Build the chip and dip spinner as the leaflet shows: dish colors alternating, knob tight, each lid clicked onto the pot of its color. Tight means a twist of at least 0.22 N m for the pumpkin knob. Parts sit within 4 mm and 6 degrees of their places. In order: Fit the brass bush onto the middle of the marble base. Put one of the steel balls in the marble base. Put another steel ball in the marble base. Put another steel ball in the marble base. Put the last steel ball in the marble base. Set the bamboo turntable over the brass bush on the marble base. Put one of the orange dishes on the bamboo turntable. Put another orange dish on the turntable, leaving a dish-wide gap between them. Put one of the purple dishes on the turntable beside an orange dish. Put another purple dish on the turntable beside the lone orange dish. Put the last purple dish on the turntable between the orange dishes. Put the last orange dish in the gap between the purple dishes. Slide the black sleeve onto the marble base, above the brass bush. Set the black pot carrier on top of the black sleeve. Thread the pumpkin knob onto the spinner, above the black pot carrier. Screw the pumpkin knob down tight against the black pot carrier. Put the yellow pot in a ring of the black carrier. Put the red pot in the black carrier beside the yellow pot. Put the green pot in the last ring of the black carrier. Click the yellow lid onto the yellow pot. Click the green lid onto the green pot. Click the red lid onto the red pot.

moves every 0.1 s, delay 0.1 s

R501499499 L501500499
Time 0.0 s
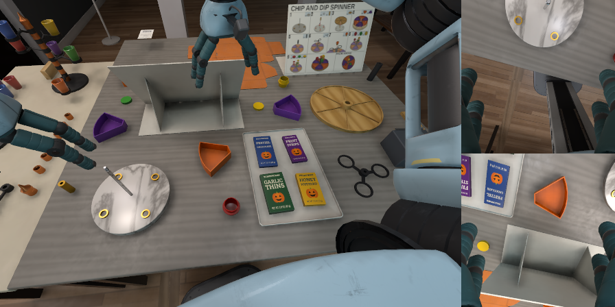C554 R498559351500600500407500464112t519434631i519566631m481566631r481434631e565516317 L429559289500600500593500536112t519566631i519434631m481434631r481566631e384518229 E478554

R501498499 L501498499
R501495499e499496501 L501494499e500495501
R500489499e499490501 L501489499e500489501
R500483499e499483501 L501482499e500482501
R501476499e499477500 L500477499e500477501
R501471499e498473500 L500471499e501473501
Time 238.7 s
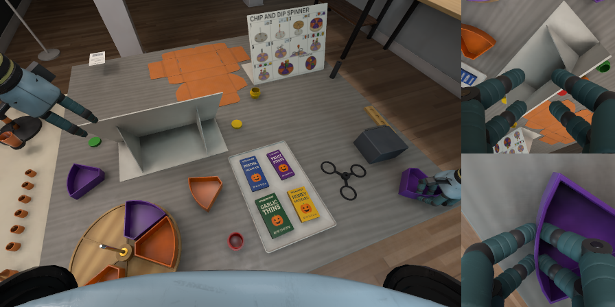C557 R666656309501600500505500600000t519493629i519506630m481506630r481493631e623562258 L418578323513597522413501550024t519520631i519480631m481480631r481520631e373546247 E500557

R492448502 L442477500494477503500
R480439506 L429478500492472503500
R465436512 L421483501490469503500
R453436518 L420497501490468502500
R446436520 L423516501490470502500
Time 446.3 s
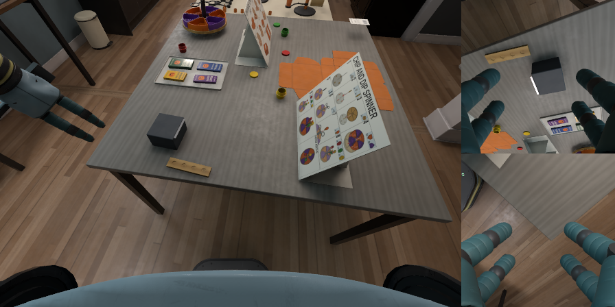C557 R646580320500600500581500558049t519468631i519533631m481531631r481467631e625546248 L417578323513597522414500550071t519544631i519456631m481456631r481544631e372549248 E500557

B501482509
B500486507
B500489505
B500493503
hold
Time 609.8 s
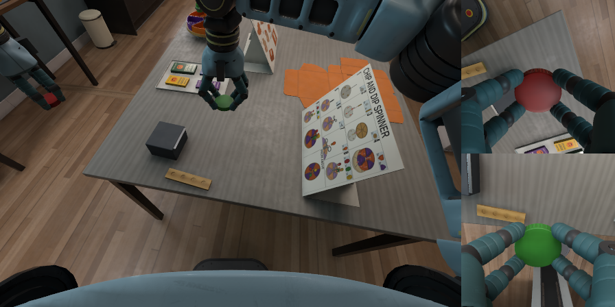C557 R497580341499600500600501491023t519481630i519520630m481521630r481479631e564528302 L389580344499600499419500558026t519521630i519479630m481479630r481520630e383548271 E500557

Ri505460475m505457471r505543472 Li507531485m507532483r507471486
Ri505460475m505457471r505543472 Li507531485m507532483r507471486
Ri505460475m505457471r505543472 Li507531485m507532483r507471486
Ri505460475m505457471r505543472 Li507531485m507532483r507471486
Ri505460475m505457471r505543472 Li507531485m507532483r507471486
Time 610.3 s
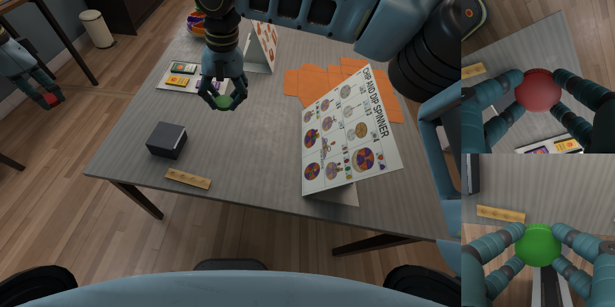C557 R497580342499600500600501491023t519481630i519520630m481521630r481479631e563528302 L389580344500600499419500558026t519521630i519479630m481479630r481520630e383548272 E500557

Ri505460475m505457471r505543472 Li507531485m507532483r507471486
Ri505460474m505457470r505543471 Li507531485m507532482r507471485
Ri505460474m505457470r505543471 Li507531485m507532482r507471485
Ri505460475m505457471r505543472 Li507531485m507532482r507471485
Ri505460475m505457471r505543471 Li507531485m507532483r507471486
Ri505460475m505457471r505543471 Li507531485m507531483r507470486
Ri505460475m505457471r505543471 Li507531485m507531483r507470486 B500503499
Ri505460475m505457471r505543471 Li507531485m507532483r507470486 B499507497
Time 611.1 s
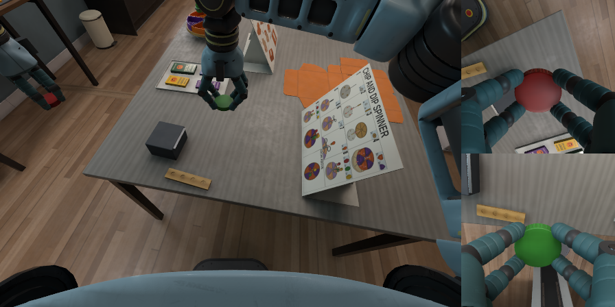C557 R497580342499600500600501491023t519481630i519520630m481521630r481479631e563528302 L389580344499600499419500558026t519521630i519479630m481479630r481520630e383548272 E500557

Ri505460475m505457471r505543471 Li507531485m507532482r507470485 B499510495
Ri505460475m505457471r505543471 Li507531485m507532482r507470485 B499513494
Ri505460475m505457471r505543471 Li507531485m507532482r507470485 B499517492
Ri505460475m505457471r505543471 Li507531485m507531483r507470486 B499521490
Ri505460475m505457471r505543471 Li507531485m507531483r507470486 B498524489
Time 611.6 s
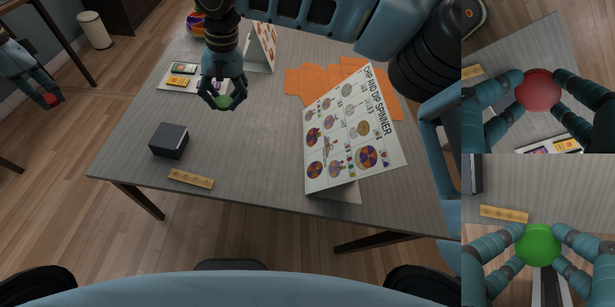C557 R497580342499600500600501491023t519481630i519520630m481521630r481479631e563528302 L389580344499600499419500558026t519521630i519479630m481479630r481520630e382548272 E500557

Ri505460475m505457471r505543471 Li507531485m507531483r507470486 B498527488
Ri505460475m505457471r505543471 Li507531485m507532483r507470486 B498530486
Ri506460475m505457471r505543471 Lt498480492i507531485m507532483r507470486 B498534484
Ri506460475m505457471r505543471 Li507531485m507531482r507470485 B498537483
Ri506460475m505457470r505543471 Li507531485m507531482r507470485 B497540482
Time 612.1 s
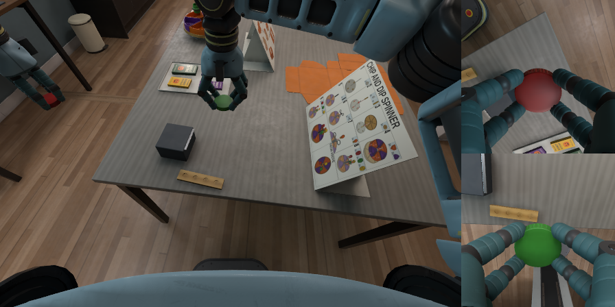C557 R497580342499600500600501491023t519481630i519520630m481521630r481479631e563528302 L389580344499600499419500558026t519521630i519479630m481479630r481520630e382548272 E500557

Ri506460475m505457470r505543471 Li507531485m507532482r507470485 B497542481
Ri506460475m505457471r505543471 Li507531485m507532483r507470485 B497545479
Ri506460475m505457471r505543471 Li507531485m507531483r507470485 B498548478
Ri506460475m505457471r505543471 Li507531485m507531483r507470485 B497551477
Ri506460475m505457470r505543471 Li507531485m507531483r507470485 B497553476
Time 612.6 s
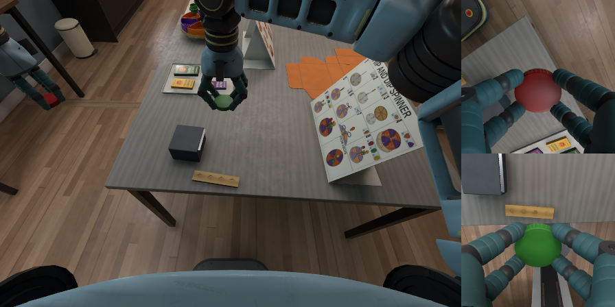C557 R497580342499600501600501491023t519481630i519520630m481521630r481479631e563528302 L389580344499600499419500558026t519521630i519479630m481479630r481520630e382548272 E500557

Ri506460475m505457470r505543471 Li507531485m507532483r507470485 B497555474
Rt497526488i506460475m505457471r505543471 Li507531485m507531483r507470485 B497557473
Ri506460475m505457471r505543471 Li507531485m507531483r507470485 B497559473
Ri506460475m505457470r505543471 Li507531485m507531483r507470485 B496561472
Ri506460475m505457470r505543471 Li507531485m507531483r507470485 B496563471
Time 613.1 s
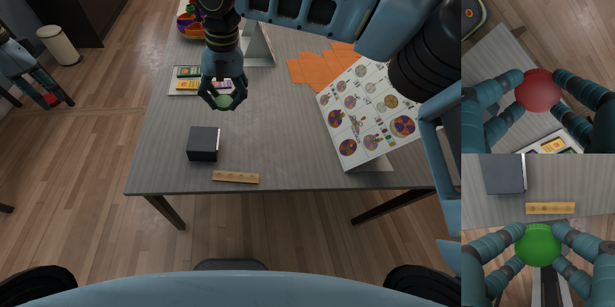C557 R497580342499600500600501491023t519481630i519520630m481521630r481479631e563528302 L389580344499600499419500558026t519521630i519479630m481479630r481520630e382548272 E500557

Ri506461475m505457470r505543471 Li507531485m507531483r507470485 B496564471
Ri506461475m505457470r505543471 Li507531485m507531483r507470485 B497565470
Ri506461475m505457470r505543471 Li507531485m507531483r507470485 B497567469
Ri506461475m505457470r505543471 Li507531485m507531483r507470485 B497568469
Ri506461475m505457470r506543471 Li507531485m507531483r507470485 B496568469
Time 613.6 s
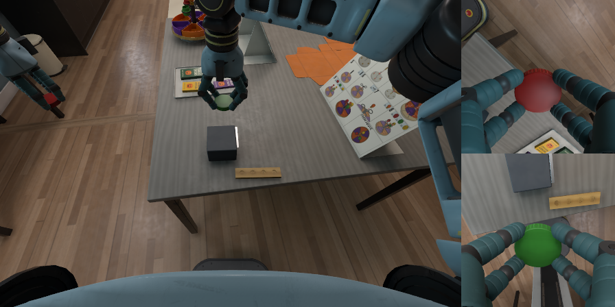C557 R497580342499600501600501491023t519481630i519520630m481521630r481479631e563528302 L389580344499600499419500558026t519521630i519479630m481479630r481520630e382548272 E500557

Ri506461475m505457470r506543471 Li507531485m507531483r507470485 B496569468
Ri506461475m505457470r506543471 Li507531485m507531483r507470485 B497570468
Ri506461475m505457470r506543471 Li507531485m507531483r507470485 B497570468
Ri506461475m505457470r506543470 Li507531485m507531483r507470485 B497569468
Ri506461475m505457470r506543470 Li507531485m507531483r507470485 B496569468
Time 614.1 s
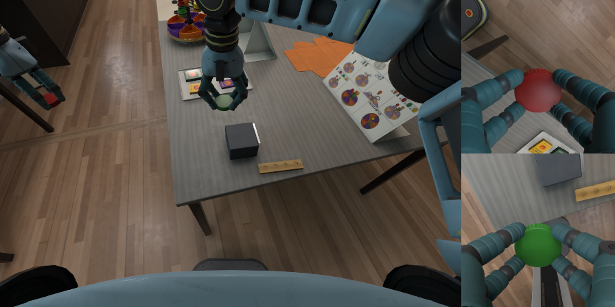C557 R497579342499600501600501491023t519481630i519520630m481521630r481479631e563528303 L389580344499600499419500558026t519521630i519479630m481479630r481520630e383548272 E500557

Ri506461475m505457470r506543470 Li507531485m507531483r507470485 B496569468
Ri506461476m505457471r506543471 Li507531485m507531483r507470485 B496569468
Ri506461476m505457471r506543471 Li507531485m507531483r507470485 B497569469
Ri506461475m505457470r506543470 Li507531485m507531483r507470485 B497568469
Ri506461475m505457470r506543470 Li507531485m507531483r507470485 B497566470
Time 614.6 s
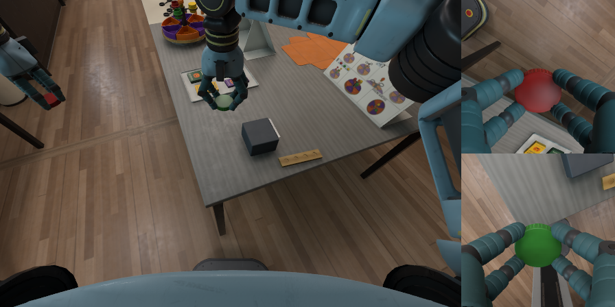C557 R497579342499600501600501491023t519481630i519520630m481521630r481479631e563528303 L389580344499600499419500558026t519521630i519479630m481479630r481520630e382548272 E500557

Ri506461475m505457470r506543470 Li507531485m507531483r507470485 B496565470
Ri506461475m505457470r506543470 Li507531485m507531483r507470485 B496564471
Ri506461475m505457470r506543470 Li507531485m507531483r507470485 B497562471
Ri506461475m505457470r506543470 Li507531485m507531483r507470485 B497560472
Ri506461475m506457470r506543470 Li507531485m507531484r507470485 B497559473
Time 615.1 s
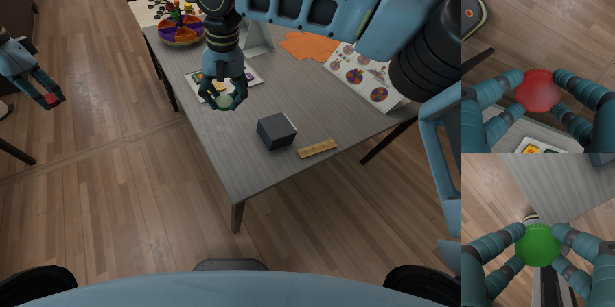C557 R497579342499600501600501491023t519481630i519520630m481521630r481479631e564528302 L389580344499600499419500558026t519521630i519479630m481479630r481520630e383548272 E500557

Ri506461475m506457470r506543470 Li507531485m507531484r507470485 B497557474
Ri506461475m506457470r506543470 Li507531485m507531484r507470485 B497555475
Ri506461475m506457470r506543470 Li507531485m507531484r507470485 B497552476
Ri506461475m506457470r506543470 Li507531485m507531484r507470485 B497550477
Ri506461475m506457470r506543470 Li507531485m507531484r507470485 B497547478
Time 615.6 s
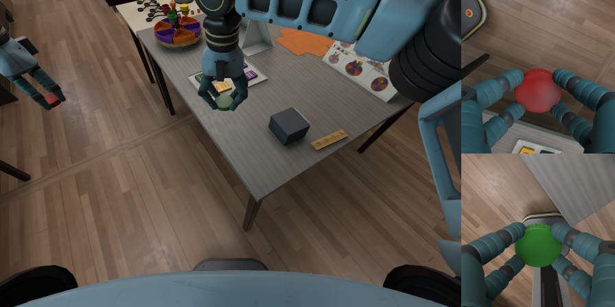C557 R497580342499600500600501491023t519481630i519520630m481521630r481479631e564528302 L389580344500600499419500558026t519521630i519479630m481479630r481520630e383548272 E500557

Ri506461475m506457470r506543470 Li507531485m507531484r507470485 B497544479
Ri506461475m506457470r506543470 Li507531485m507531484r507470485 B497542481
Ri506461475m506457470r506543470 Li507531485m507531484r507470485 B498539482
Ri506461475m506457470r506543470 Li507531485m507531484r507470485 B498536484
Ri506461475m506457470r506543470 Li507531485m507531484r507470485 B498533485
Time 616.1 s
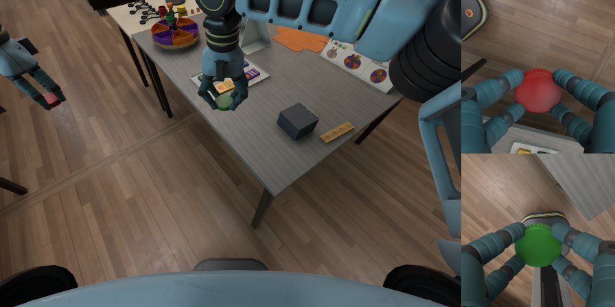C557 R497580342499600500600501491023t519481630i519520630m481521630r481479631e564528302 L389580344499600499419500558026t519521630i519479630m481479630r481520630e383548272 E500557

Ri506461475m506457470r506543470 Li507531485m507531484r507470485 B498530486
Ri506461476m506457470r506543470 Li507531485m507531484r507470485 B498526487
Ri506461476m506457470r506543470 Li507531485m507531484r507470485 B498523490
Ri506461476m506457470r506543470 Li507531485m507531484r507470485 B498519491
Ri506461476m506457470r506543470 Li507531485m507531484r507470485 B499516493
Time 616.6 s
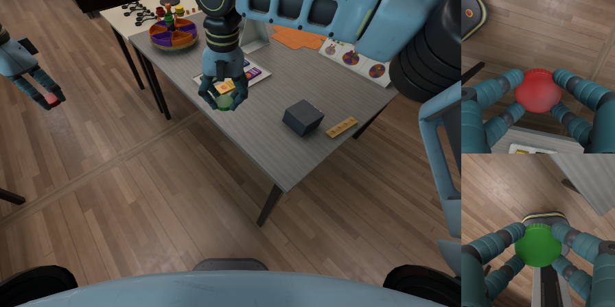C557 R497580342499600500600501491023t519481630i519520630m481521630r481479631e564528302 L389580344499600499419500558026t519521630i519479630m481479630r481520630e383548272 E500557

Ri506461476m506457470r506543470 Li507531485m507531484r507470485 B499513494
Ri506461476m506457470r506543470 Li507531485m507531484r507470485 B500509496
Ri506461476m506457470r506543470 Li507531485m507531484r507470485 B500505497
Ri506461476m506457470r506543470 Li507531485m507531484r507470485
Ri506461476m506457470r506543470 Li507531485m507531484r507470485
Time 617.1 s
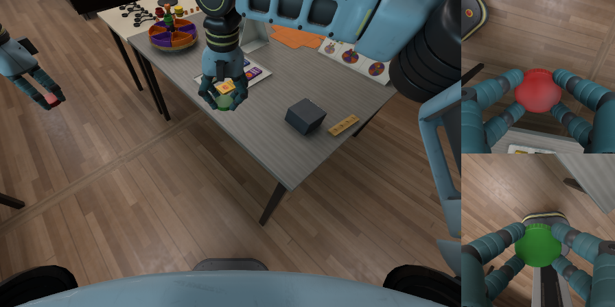C557 R497580342500600500600501491023t519481630i519520630m481521630r481479631e564528302 L389580344500600499419500558026t519521630i519479630m481479630r481520630e383548272 E500557

Ri506461476m506457470r506543470 Li507531485m507531484r507470485
Ri506461476m506457470r506543470 Li507531485m507531484r507470485
Ri506461476m506457470r506543470 Li507531485m507531484r507470485
Ri506461476m506457470r506544470 Li507531485m507531484r507470485
Ri506461476m506457470r506544470 Li507531485m507531484r507470485
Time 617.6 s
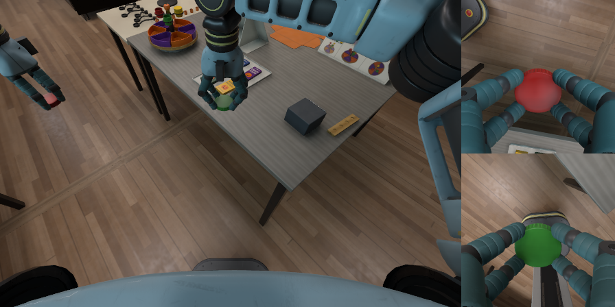C557 R497580342499600500600501491023t519481630i519520630m481521630r481479631e563528302 L389580344499600499419500558026t519521630i519479630m481479630r481520630e382548272 E500557

Ri506461476m506457470r506544470 Li507531485m507531484r507470485
Ri506461476m506457470r506544470 Li507531485m507531484r507470485
Ri506461476m506457470r506544470 Li507531485m507531484r507470485
Ri506461476m506457470r506544470 Li507531485m507531484r507470485
Ri506461476m506457470r506544470 Li507531485m507531484r507470485
Ri506461476m506457470r506544470 Li507531485m507531484r507470485
Ri506461476m506457470r506544470 Li507531485m507531484r507470485
Ri506461476m506457470r506544470 Li507531485m507531484r507470485 B501501500
Ri506461476m506457470r506544470 Li507531485m507531484r507470485 B504502500
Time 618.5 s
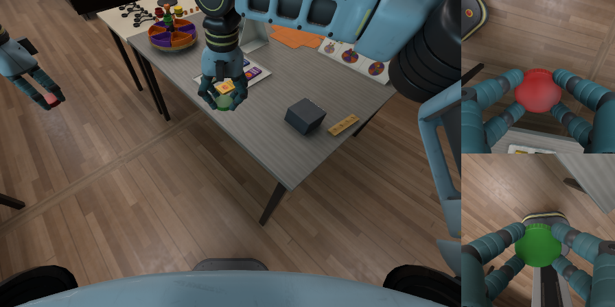C557 R497580342499600500600501491023t519481630i519520630m481521630r481479631e563528302 L389580344499600499419500558026t519521630i519479630m481479630r481520630e383548272 E500557

Ri506461476m506457470r506544470 Li507531485m507531484r507470485 B507504499
Ri506461476m506457470r506544470 Li507531485m507531484r507470485 B511506498
Ri506461476m506457470r506544470 Li507531485m507531484r507470485 B515509498
Ri506461476m506457470r506544470 Li507531485m507531484r507470485 B520511498
Ri506461476m506457470r506544470 Li507531485m507531484r507470485 B523514497
